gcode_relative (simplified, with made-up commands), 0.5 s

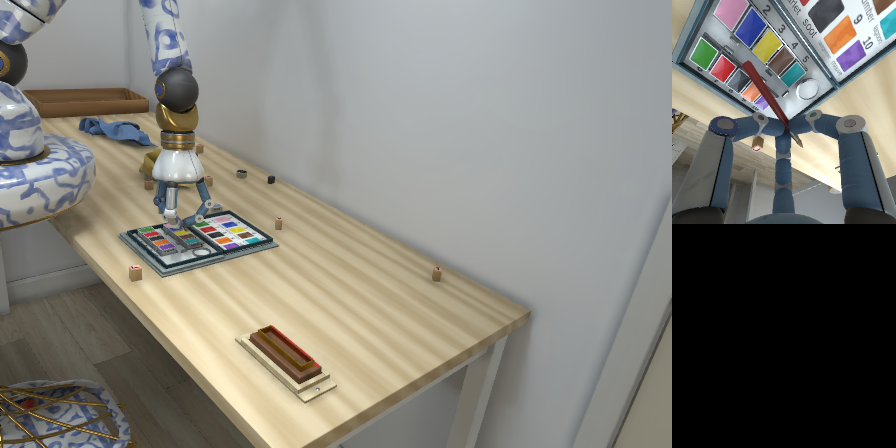R 288 -243 67, -4 -13 -99, 29 -95 11, 4, tips 0 -8 133, 12 7 133, -7 3 133. Base. Camera -162 -1103 517, 65 65 -40, 74 -66 12

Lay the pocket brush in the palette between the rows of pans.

G91 G1 X4.4 Y44.7 Z-24.8 A-1.8 B0.3 C12.9 S0.0
M100 (index) -1.0 0.0 -0.1
